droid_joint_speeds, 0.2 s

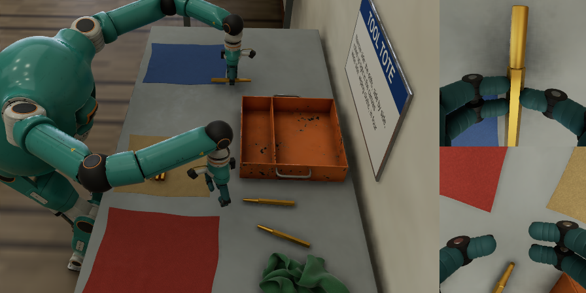R joints 115 62 -68 67 93 -99 -89, 639 -275 60, -1 0 -100, -50 87 0, 28, tips 0 -23 130, 12 22 131, -12 22 131. L joints 113 71 -73 81 -83 92 -48, 603 294 32, 0 0 -100, 12 -99 0, 8, tips 0 14 130, 12 -11 131, -12 -11 131. Torso joints 336. Base. Camera 760 -1021 1022, -11 69 -71, 99 15 0

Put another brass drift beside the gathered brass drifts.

[0.00, 0.00, 0.00, 0.00, 0.00, 0.00, 0.00, 0.78, 0.000, 0.000, 0.000, 0.000, 0.000, 0.000, 0.000, 0.000, 0.000, 0.01, -0.02, 0.00, 0.12, 0.00, 0.00, 0.29, 1.00, 0.000, 0.000, 0.000, 0.000, 0.000, 0.000, 0.000, 0.000, 0.000, 0.000, 0.000, 0.000, 0.00]
